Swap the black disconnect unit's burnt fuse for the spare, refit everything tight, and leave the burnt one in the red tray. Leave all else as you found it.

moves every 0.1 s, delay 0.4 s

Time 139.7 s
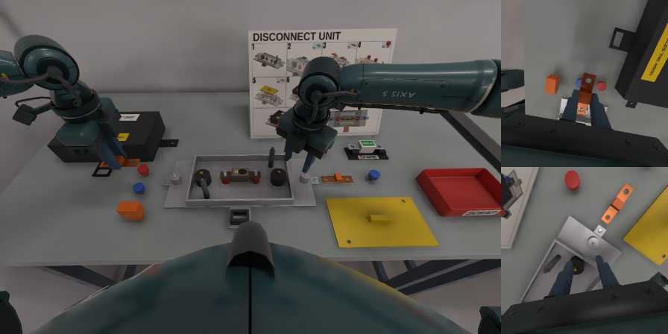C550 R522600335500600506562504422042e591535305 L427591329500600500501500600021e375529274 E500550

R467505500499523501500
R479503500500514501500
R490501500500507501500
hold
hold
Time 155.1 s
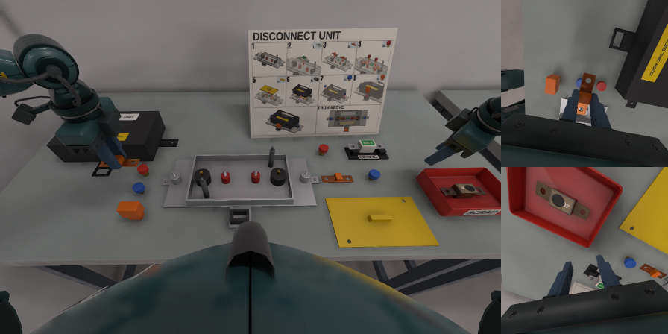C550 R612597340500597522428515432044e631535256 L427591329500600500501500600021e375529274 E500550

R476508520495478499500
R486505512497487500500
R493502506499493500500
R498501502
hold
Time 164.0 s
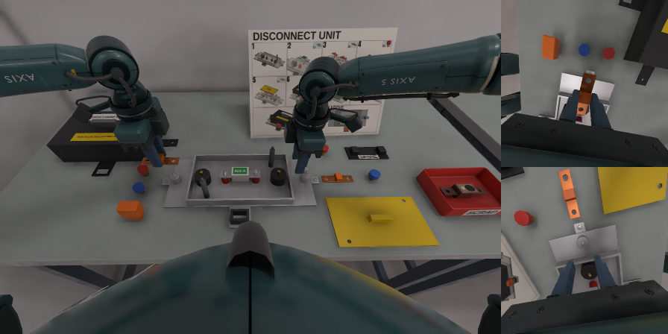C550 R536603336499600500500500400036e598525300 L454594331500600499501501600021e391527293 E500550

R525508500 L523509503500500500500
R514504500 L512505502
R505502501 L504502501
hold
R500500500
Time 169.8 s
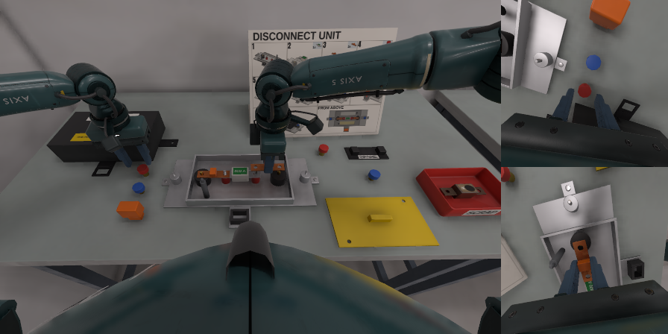C550 R511602335499600500500500400021e578526309 L428606341500600500401500485039e381533285 E500550

hold
R500503500501500500500 L500507500
R500507500 L500514500
R500510500 L499516500e503503504
R500510501 L500514500
R500509501 L500509500500500499500
R500508500 L500506500500500499478
R500506500e499499500
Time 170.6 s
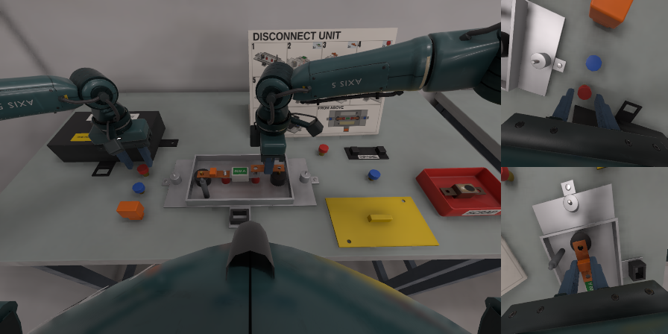C550 R511604335499600500500500400021e578527309 L428610341500600499401500485039e382534285 E500550

R500505500
hold
hold
hold
R500502500500500500500 L500499500
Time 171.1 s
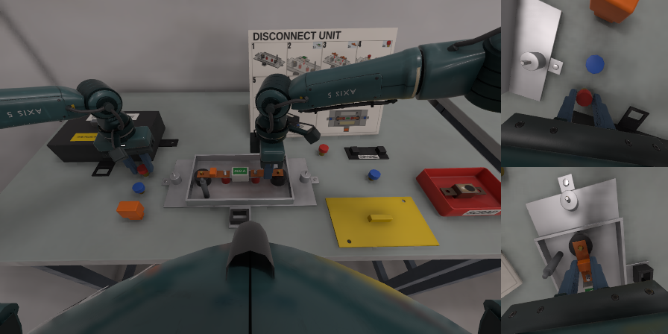C550 R511609335499600501500501400021e577528310 L428614341501600499401501485027e382535286 E500550

L500494500
L500489500
L500487500
L500489500
L500494501
L500498501
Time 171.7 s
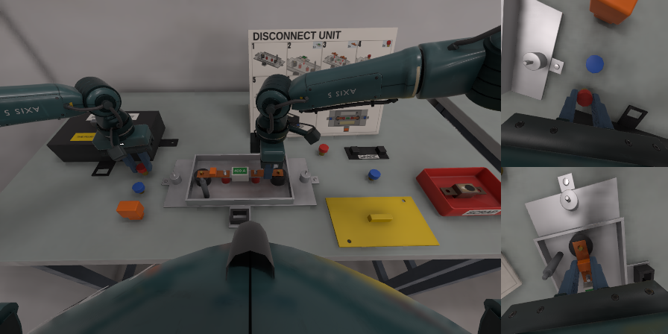C550 R511609335499600501500501400021e577528310 L428612341501600500401501485026e382534286 E500550

hold
hold
R500502500500500500515 L500495497500488500500
L499490493500475500500
L499485489500465500500
R500498500 L499482486500458500500e494490490
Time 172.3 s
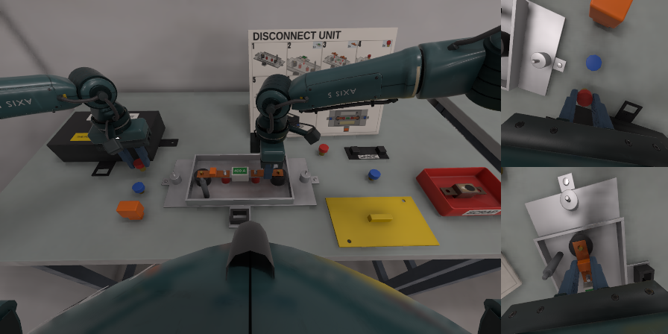C550 R511609335499600500500500400021e577528310 L428608341501600499401501485026e382533285 E500550

R501489499 L499480485500454500500
R502480500 L499480485499453500500
R508471505500498500500 L499480486499452500500
R515467509500496500500 L499482487500455500500
R522475513500495500503 L500486489500465500500
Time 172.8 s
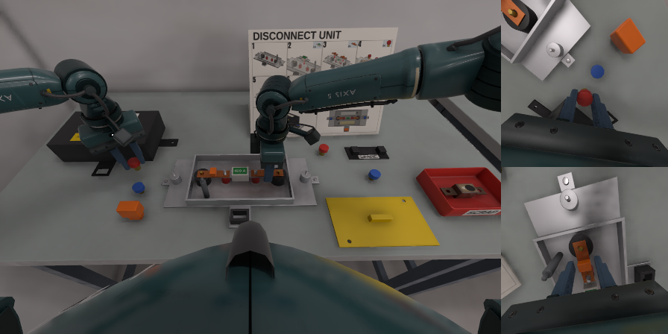C550 R511609335499600500500500400036e578527309 L427601336501600500426501433026e378530279 E500550

R527489516500494499500 L500490493499476500500
R535502521500492499500 L500495497499487500500
R542512525499491499500 L500499499
R547517528500490500500
R548518528500489500500
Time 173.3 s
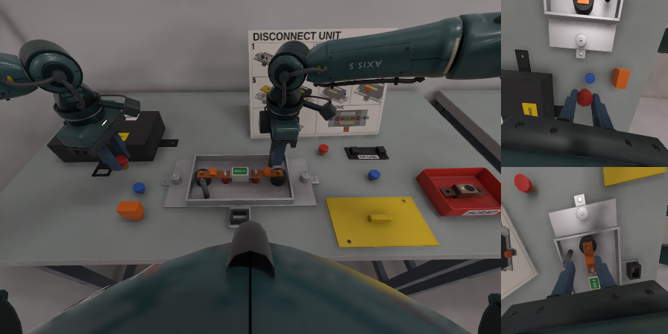C550 R519595340499600501506501400039e585522306 L427591329500600500495500400026e375528274 E500550

R545516526500490499500
R540515523500491499500
R530511518500493500500
R519507512501496500500e502501499
R508503505e500498500 Le501496500
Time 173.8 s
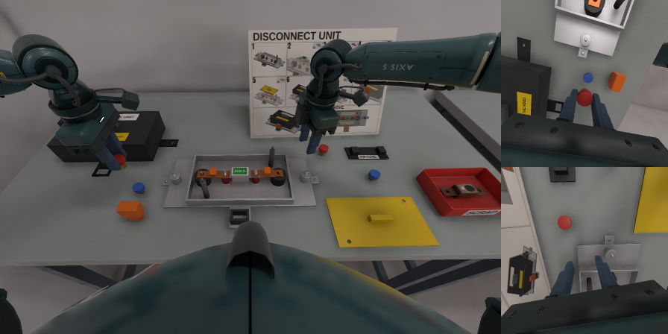C550 R543602353499600500524500403039e595529302 L427591328500600500502500400026e375528274 E500550

hold
R500500500500500500500
hold
hold
hold
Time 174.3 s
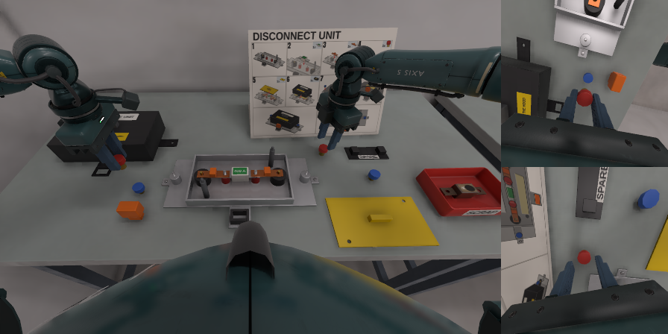C550 R554606360500600500533500406039e597531301 L427591328500600500502500400026e375527274 E500550

hold
R500507500500499500500
R499514500500498500500
R500516500
R500513500
R500509501
R500506500
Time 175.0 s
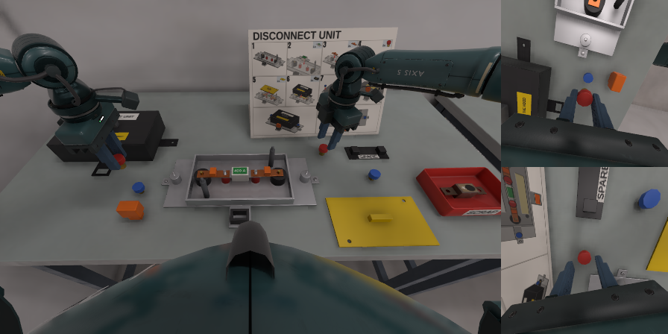C550 R554607360500600500533500406039e597532302 L427590328500600500502500400026e375527274 E500550

hold
hold
R500500500500500500477
hold
hold
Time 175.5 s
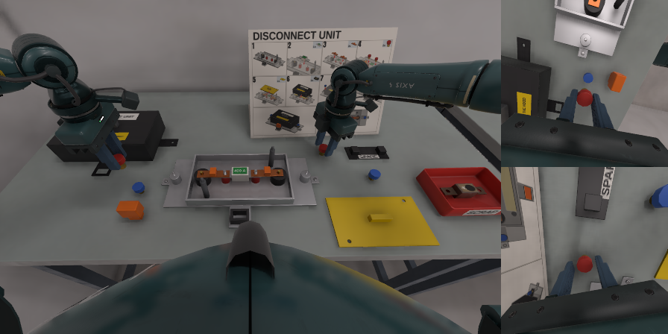C550 R554613360500600500534500406039e596535302 L427590328500600500502500400026e375527274 E500550

hold
R500499500
R500494500
R500488500
R500486500
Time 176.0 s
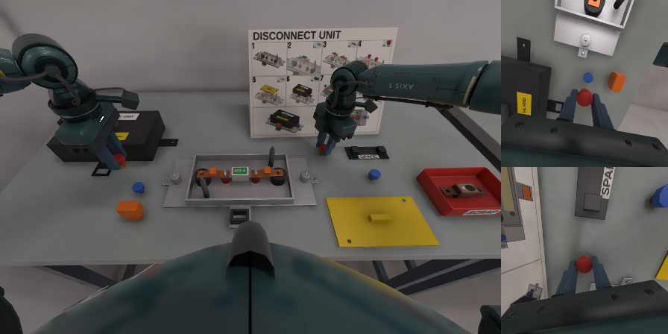C550 R554613360500600500534500406026e596535302 L427590328500600500502500400026e375527274 E500550

R500489500
R500494500
R500498500
hold
hold
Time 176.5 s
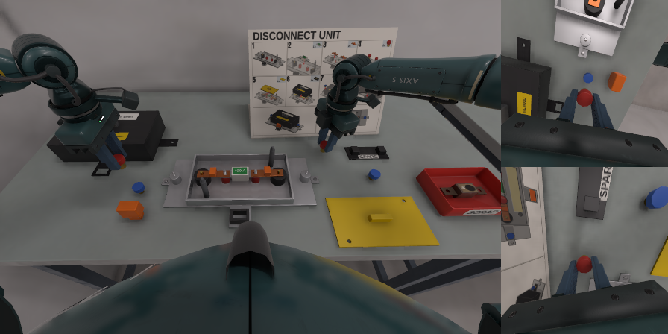C550 R554609360500600500534500406026e597533302 L427590328500600500502500400026e375527274 E500550

R492497496500490500500
R483492491500478500500
R473487487500465500500
R465484483500455500500
R460482480500449500500e487489506
R460482479499447500500e484489507
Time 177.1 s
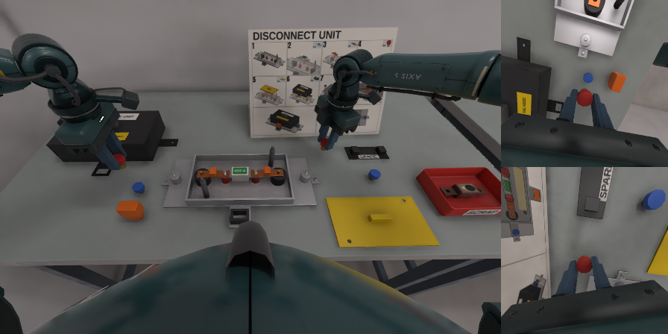C550 R553607360500600500540500408026e597532302 L427590328500600500502500400026e375527274 E500550

R459481479499446499500e481491508
R459482479499446499500e479492508 L500500500
R459487480499447500500
R459495479499447500500
R461505480499449500500
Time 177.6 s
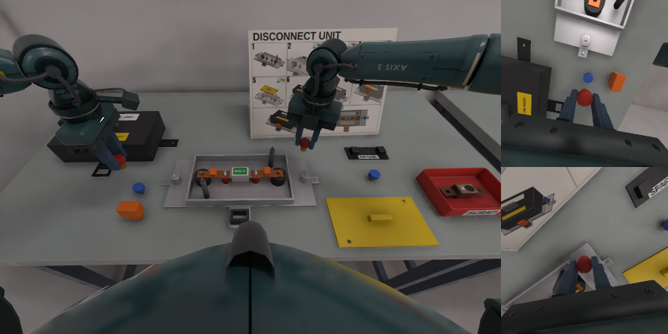C550 R534599350500600500595500469026e591528304 L427591328500600500502500400026e375527274 E500550

R465514482499454500500
R474514487499466501500
R484511492499478501500
R492505496500489500500
hold
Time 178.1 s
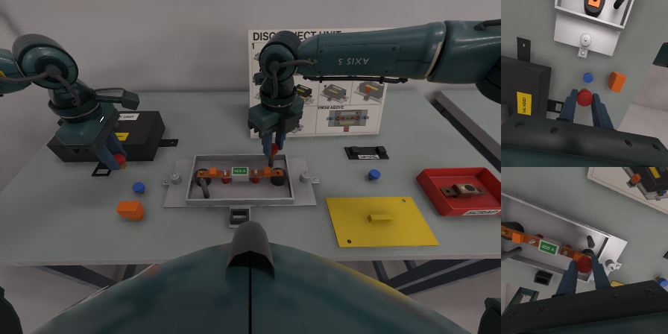C550 R512594339502600500577499564026e578527309 L427591328500600500502500400026e375527274 E500550

R500500500
hold
hold
hold
hold
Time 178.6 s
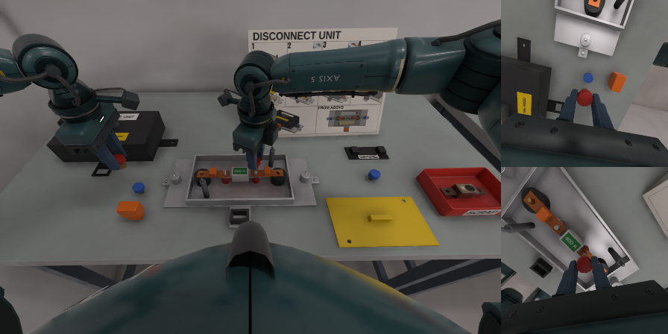C550 R503599335502600500548500588026e572530311 L427590328500600500502500400026e375527274 E500550

R501504500
R501507500500499500500
R500509500e500501500
R500509500
R500507500
R500505500
R500503501500500500500
hold
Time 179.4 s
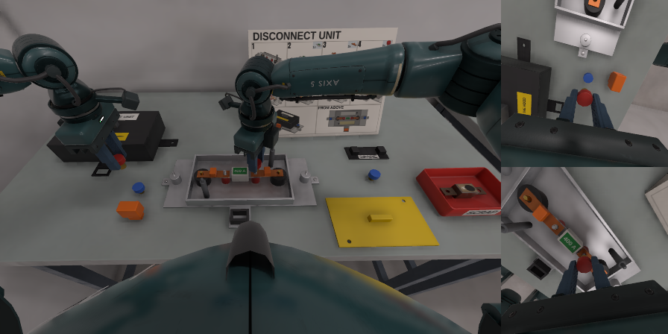C550 R503602335501600499547500588026e572531311 L427591328500600500502500400026e375527274 E500550

hold
R500503501500525500500
R500503501501550499500
R500503501501558499500
R500503501501559499500e498496500
R500503501502559499500
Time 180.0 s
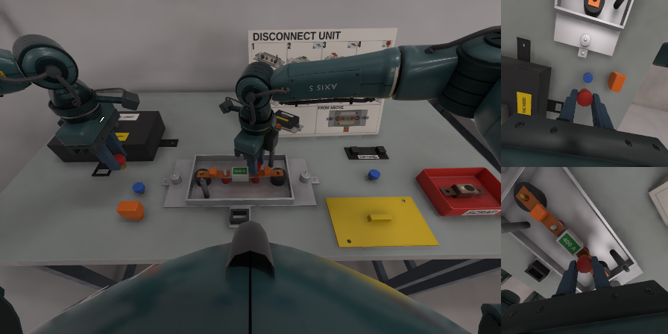C550 R503603335501600499547500588026e572532312 L427591329500600500502500400026e375527274 E500550

R500503501502559498500
R501503501501559498500
R501503501501559498500
R501503501501560498500e495493500
R501503501501560498500
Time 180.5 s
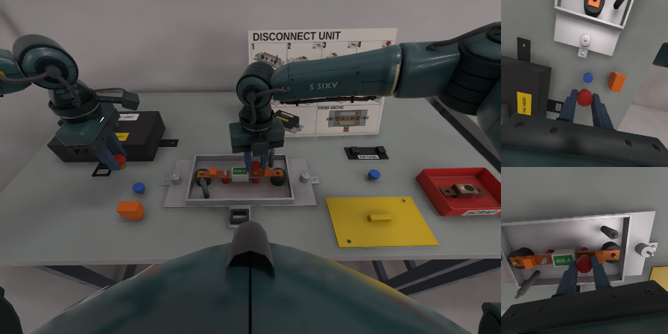C550 R503604335500600499600500505026e572531312 L427591329500600500502500400026e375527274 E500550

R501503501501560498500
R501503501501559498500
R502503501501559499500
R502503500501560499500e498492499
R502502500501560498500
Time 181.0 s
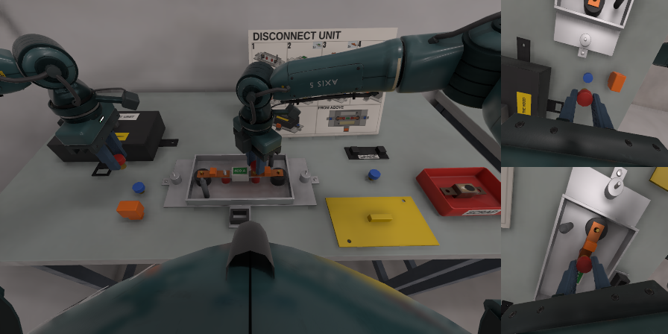C550 R503603335500600499549499413026e571528311 L427590328500600500502500400026e375527274 E500550

R502502500501559498500
R502502500501559498500
R501502500501559498500
R501502500501559497500
R501502499501560497500
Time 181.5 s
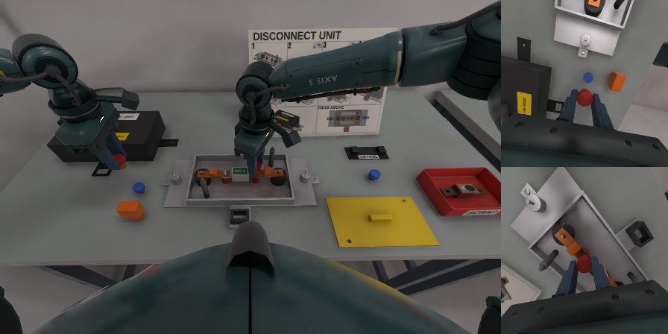C550 R503603335500600499434499425026e570524311 L427590328500600500502500400026e375527274 E500550

R501502499501560497500e493488498
R501502499501557498500
R501502499500542498500
R501502499500525498500
R500502500500512498500
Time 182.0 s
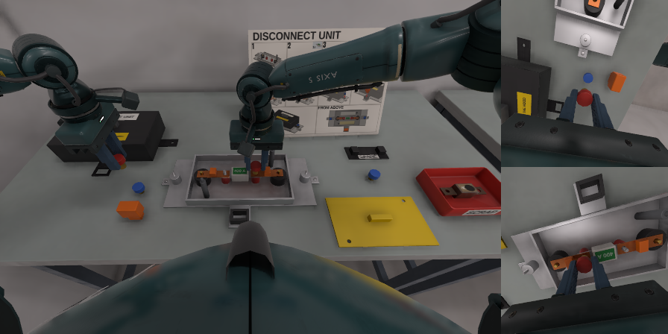C550 R503603335500600499401500514026e569522311 L427590328500600500502500400026e375527274 E500550

hold
hold
R500502500499500499510
hold
hold
